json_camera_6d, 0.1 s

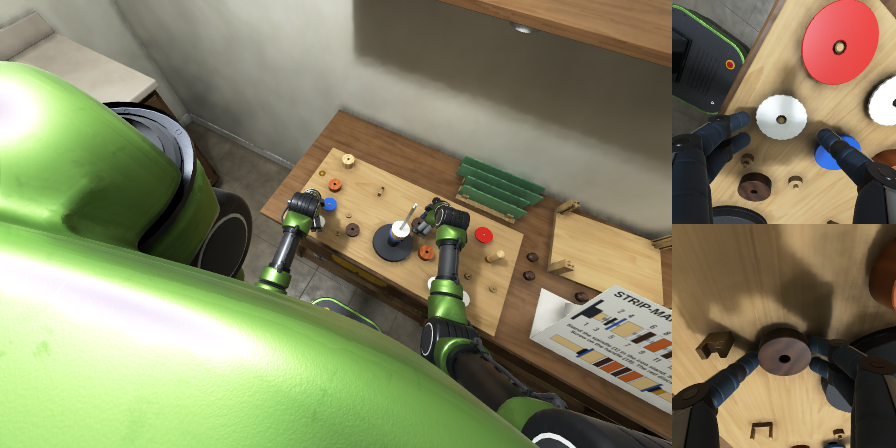R 326 -3 961, -22 28 94, -50 79 -35, 48, tips 0 -33 146, 12 32 147, -12 33 147. L -70 -24 946, 10 40 91, 0 -91 40, 67, tips 0 43 145, 12 -41 147, -12 -41 147. Base. Camera 911, 0 -40 -91
{"right": {"position": [0.326, -0.003, 0.961], "rotation": [0.839, 0.543, 0.034, -0.498, 0.793, -0.350], "gripper": 0.048, "thumb": [0.000, -0.033, 0.146], "index": [0.012, 0.032, 0.147], "middle": [-0.012, 0.033, 0.147]}, "left": {"position": [-0.070, -0.024, 0.946], "rotation": [-0.995, 0.035, 0.089, 0.004, -0.915, 0.404], "gripper": 0.067, "thumb": [0.000, 0.043, 0.145], "index": [0.012, -0.041, 0.147], "middle": [-0.012, -0.041, 0.147]}, "base": [0.000, 0.000, 0.000]}

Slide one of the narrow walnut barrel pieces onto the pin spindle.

{"right": {"position": [0.326, -0.004, 0.960], "rotation": [0.840, 0.542, 0.033, -0.498, 0.793, -0.351], "gripper": 0.033, "thumb": [0.000, -0.029, 0.145], "index": [0.012, 0.029, 0.147], "middle": [-0.012, 0.030, 0.146]}, "left": {"position": [-0.070, -0.024, 0.946], "rotation": [-0.995, 0.036, 0.090, 0.004, -0.915, 0.404], "gripper": 0.067, "thumb": [0.000, 0.043, 0.145], "index": [0.012, -0.042, 0.147], "middle": [-0.012, -0.042, 0.147]}, "base": [0.000, 0.000, 0.000]}
